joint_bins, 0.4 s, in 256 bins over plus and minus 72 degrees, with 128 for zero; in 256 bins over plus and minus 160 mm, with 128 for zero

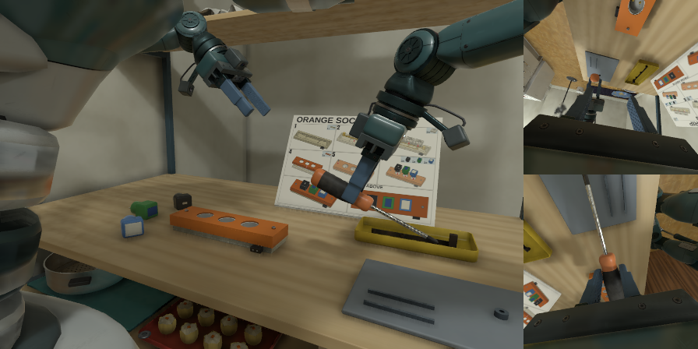R joints 66 81 -80 124 93 -62 -38, 359 -264 158, 8 38 -92, -97 22 1, 30. L joints 82 22 -78 89 110 -63 -41, 454 -76 284, -14 -68 -72, 98 -21 0, 62. Torso joints 454. Base. Camera -140 -244 281, 95 25 -20, 25 -97 1

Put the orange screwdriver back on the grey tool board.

119 141 122 134 106 121 130 1 128 128 128 128 128 128 128 143 128 128 128 128
